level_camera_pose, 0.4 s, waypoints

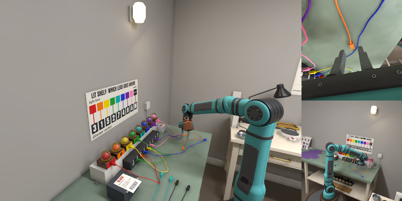R 262 613 1041, -16 89 -43, 94 0 -34, 30. Camera 681, 0 29 96, 100 -1 0
R566653510484589457594500466030

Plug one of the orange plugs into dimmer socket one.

R562656503486588454596500470030
